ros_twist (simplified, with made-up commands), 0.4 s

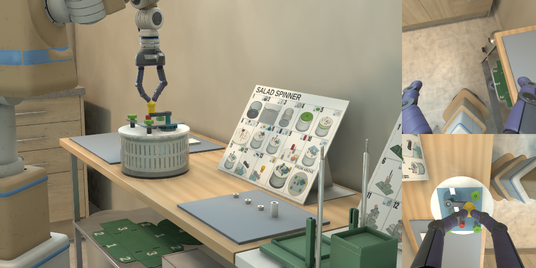R 389 -263 245, 0 0 -100, -74 67 0, 4, tips 0 -10 146, 0 10 147. L 419 272 251, 34 31 -89, 67 -74 0, 126, tips 0 95 133, 0 -94 134. Base. Camera -1197 -1069 500, 91 37 -21, 37 -93 -1

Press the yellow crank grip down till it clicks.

right_twist: {linear: {x: -0.011, y: 0.012, z: -0.023}, angular: {x: -0.11, y: -0.15, z: 0.00}}
right_gripper: {position: 0.003}
right_thumb: {thumb_x: 0.000, thumb_y: 0.000, thumb_z: 0.000}
right_index: {index_x: 0.000, index_y: -0.002, index_z: -0.003}
left_twist: {linear: {x: -0.001, y: 0.001, z: 0.000}, angular: {x: 0.00, y: 0.00, z: 0.00}}
left_gripper: {position: 0.126}
left_thumb: {thumb_x: 0.000, thumb_y: 0.000, thumb_z: 0.000}
left_index: {index_x: 0.000, index_y: 0.000, index_z: 0.000}
cmd_vel: {linear: {x: 0.000, y: 0.000}, angular: {z: 0.000}}
